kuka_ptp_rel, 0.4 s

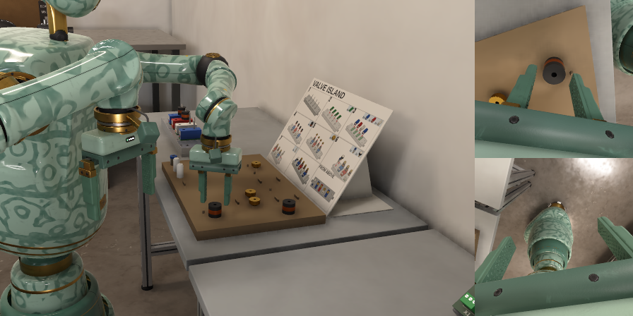R joints 142 86 -110 138 -117 128 -141, 311 -341 182, 0 0 -100, -50 -86 0, 110. L joints 100 9 -97 97 120 -99 20, 431 -24 45, 0 -1 -100, -99 15 0, 45. Torso joints 287. Base. Camera 531 -1057 520, -5 94 -34, 100 6 3

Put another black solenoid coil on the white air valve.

L: PTP_REL {A1 -2.23, A2 -0.09, A3 -0.90, A4 -0.48, A5 -2.88, A6 1.33, A7 -0.64}
